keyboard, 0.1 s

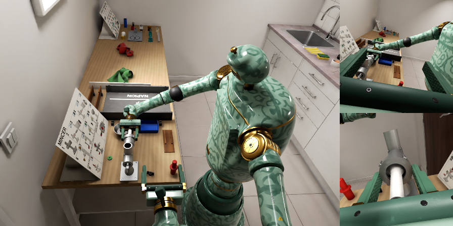R -136 874 807, 8 -1 -100, -100 0 -8, 59. L 28 647 463, -9 0 100, 100 0 9, 110. Base. Camera 1811, 5 65 76, 100 -8 0

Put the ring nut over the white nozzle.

R> s1 x10
